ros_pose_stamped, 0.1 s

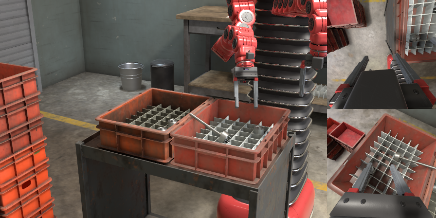R 683 78 958, 57 27 -78, 43 -90 1, 54. L 646 301 1017, 0 0 -100, 0 -100 0, 80. Camera 2069 532 1493, -81 -46 -36, -49 87 -2
right_pose: {position: {x: 0.6834, y: 0.0777, z: 0.9577}, orientation: {x: -0.920, y: -0.212, z: -0.324, w: 0.070}}
right_gripper: {position: 0.0541}
left_pose: {position: {x: 0.6457, y: 0.3010, z: 1.0171}, orientation: {x: -1.000, y: 0.000, z: 0.001, w: 0.000}}
left_gripper: {position: 0.0800}

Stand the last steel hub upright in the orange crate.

right_pose: {position: {x: 0.6697, y: 0.1186, z: 0.9417}, orientation: {x: -0.923, y: -0.228, z: -0.301, w: 0.073}}
left_pose: {position: {x: 0.6457, y: 0.3010, z: 1.0172}, orientation: {x: -1.000, y: 0.000, z: 0.001, w: 0.000}}
